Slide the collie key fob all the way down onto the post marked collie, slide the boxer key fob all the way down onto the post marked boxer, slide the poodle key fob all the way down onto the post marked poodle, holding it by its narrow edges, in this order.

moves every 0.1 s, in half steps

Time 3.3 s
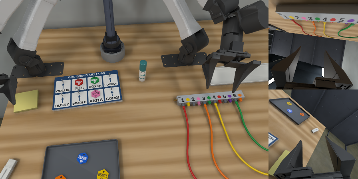C555 R407618314533545417440442445075 L569619332484546413599502483075

L500500500500500500467
L489496493502508499500
L471492485506520498500
L446484475511534496500
L425480468514546493500
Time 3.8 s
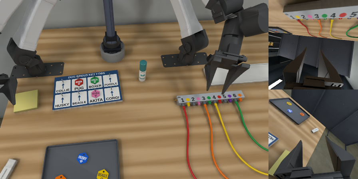C555 R407618314533545417440442445075 L562618329471551419595502468042

L405480466516556492500
L397484467516558490500
L391490474517558488500
L390490484514556486500
L385492495512556487500
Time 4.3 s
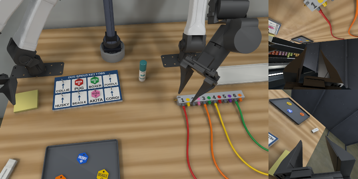C555 R407618314533545417440442445075 L536615322443563447570502428042

L384496503512556485500
L383500512509554484500
L387502522508552482500
L388506532507550483500
L390508537505550483500
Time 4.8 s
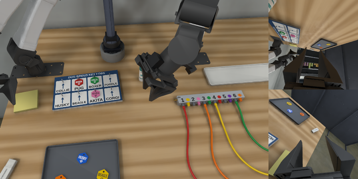C555 R407618314533545417440442445075 L508615326436573478533501406042

L392512543503548484500
L396514548502546482500
L401516557500546483500
L406516564500544483500
L413518572499542485500
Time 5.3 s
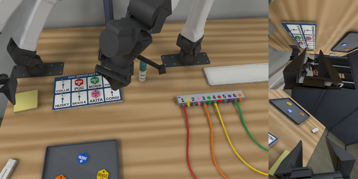C555 R407618314533545417440442445075 L483619340442581503496500400042

L417520581497542486500
L427520581497540486500
L439520573497534486500
L456518554497526491500
L472514535497518492500
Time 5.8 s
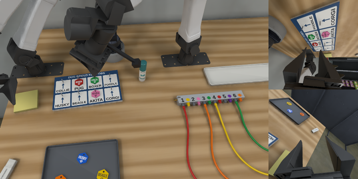C555 R407618314533545417440442445075 L469623356452586516469500405042

L484508521
hold
hold
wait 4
L494510506503500501500
L490520514505500502500
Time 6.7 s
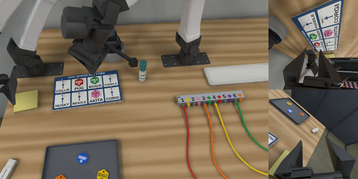C555 R407618314533545417440442445075 L467624358452586517467500406042

L487532517507498502500
L489542517507498502500
L491548516
L495552515504500501500
L495548510
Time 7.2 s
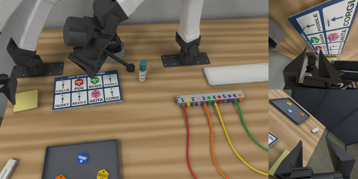C555 R407618314533545417440442445075 L464633360450584519468502405042

L498542507
L499532504
L501522504
L501516504
hold
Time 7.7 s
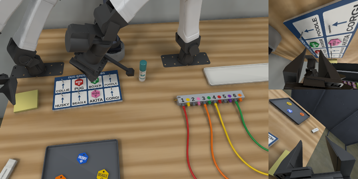C555 R407618314533545417440442445075 L464637360450584519468502405042

hold
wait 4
L503518501502500499500
L503524497
L503528501
L503524501
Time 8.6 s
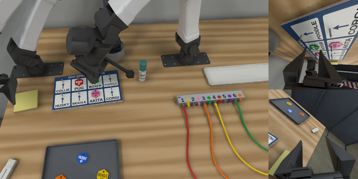C555 R407618314533545417440442445075 L464640360450584519468502405042

L504522499
L505520496
hold
hold
L506514498501498497481
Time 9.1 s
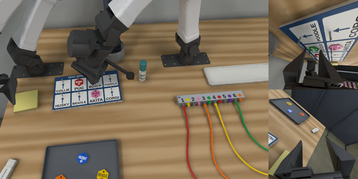C555 R407618314533545417440442445075 L464641360449584519468502405042

hold
L506514500501500497500
hold
hold
L508514497501498497492
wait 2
L502496499500500500500
L496476501498500501500
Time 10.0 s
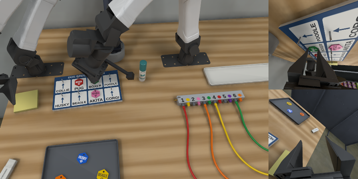C555 R407618314533545417440442445075 L464641360449584519468503405029

L496462501499500503500
L493450498499500503500
L487450498
L473454497498500501500
L447466494
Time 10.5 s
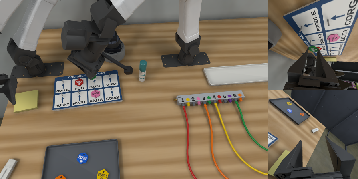C555 R407618314533545417440442445075 L461632359449584519468502405029

L420480491
L406498487502500499500
L408508486
L419512489
L435514491
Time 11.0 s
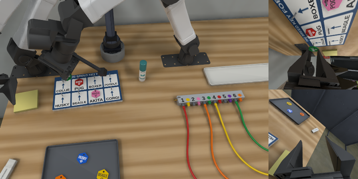C555 R407618314533545417440442445075 L440631356448583519468502405029

L454516495
L471516496499500498500
L487512498
hold
L497506503
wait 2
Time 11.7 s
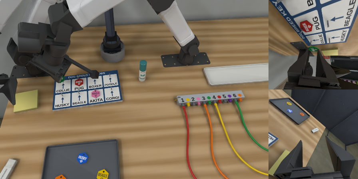C555 R407618314533545417440442445075 L435632355448583519468502405029

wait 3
L501514504
L505520507501502496500
L505526507
L503526503
L504530501
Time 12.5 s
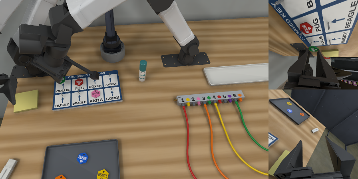C555 R407618314533545417440442445075 L436634355449584519468502405029

L506532498
hold
L503520501501500497500
hold
hold
L501522504
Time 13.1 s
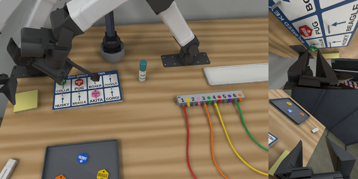C555 R407618314533545417440442445075 L436636355449584519468502405029

L500530506
L503532503
L503530503
L504526499
L504524494
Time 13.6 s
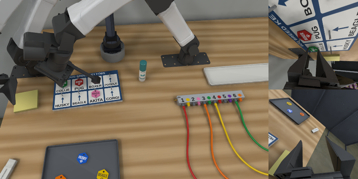C555 R407618314533545417440442445075 L436640355449584519468502405029

L504520499
hold
hold
L506516498501500497513
hold
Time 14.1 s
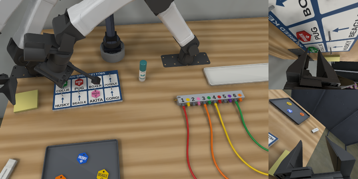C555 R407618314533545417440442445075 L436641354448584519468502405042

hold
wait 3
L501494504499500498500
L499474504498500501500
L500460500
L499450498
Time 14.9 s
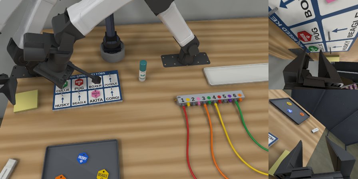C555 R407618314533545417440442445075 L437639355450584520468503405042

L501436496
L508432499
L531452504
L551476507499500504500
L561498510
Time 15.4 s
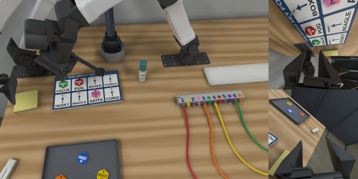C555 R407618314533545417440442445075 L442631356449584519468502405042

L551508507
L536510504
L522510503
hold
L504496499
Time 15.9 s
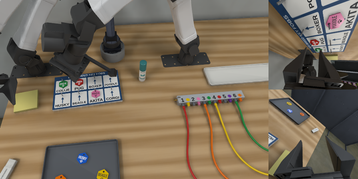C555 R407618314533545417440442445075 L450634357450584519468503405042

hold
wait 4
L503508497498500501500
L505524496499498498500
L504530494
L501532496
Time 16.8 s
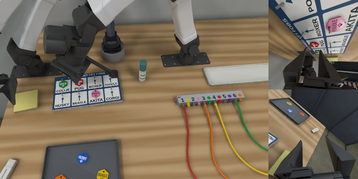C555 R407618314533545417440442445075 L450637357449584519469502405042

L503534497
L506536500
L508530499501500497500
L507524495
L505518496
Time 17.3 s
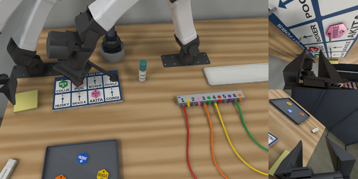C555 R407618314533545417440442445075 L451641357449584519468502405042

hold
L505516496501500497481
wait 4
L503516497501500497492
hold
hold
L501494497500500500500
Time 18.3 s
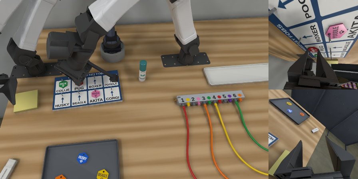C555 R407618314533545417440442445075 L451641357449584519468502405029

L500474500
L497460499499500503500
L497448497
L504442499
L515440499499500504500
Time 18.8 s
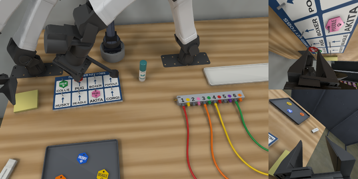C555 R407618314533545417440442445075 L452634357449584519468503405029

L536458506
L556480508
L563500509
L553510506
L534514505
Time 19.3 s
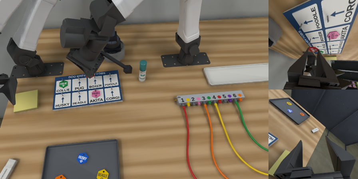C555 R407618314533545417440442445075 L463632359449584519468502405029

L520514503
L509506501
L504500499
hold
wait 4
L502500499501502502500
